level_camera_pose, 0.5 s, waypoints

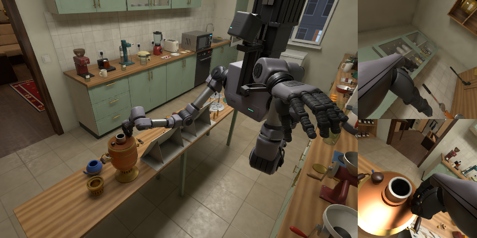R -298 785 983, 0 100 -1, -75 1 66, 19, tips 14 31 124, 22 65 125, 5 64 125, -11 40 63, -27 37 56. L 272 249 327, 17 69 -70, 11 70 71, 96, tips 15 12 123, 26 -105 124, 5 -106 125, -16 -106 122, -40 -102 103. Base. Camera 1117, 2 55 83, 100 -4 0
R426696496500600499425501566019t500500500i500500500m500500500r500500500l500500500 L568562332517569430511570571096t500500500i500500500m500500500r500500500l500500500 B500500500

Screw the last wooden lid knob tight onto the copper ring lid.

R425696496500600499498501600004t501506498i500497499m500498499r500500496l500500498 L568562332517569430511569571096
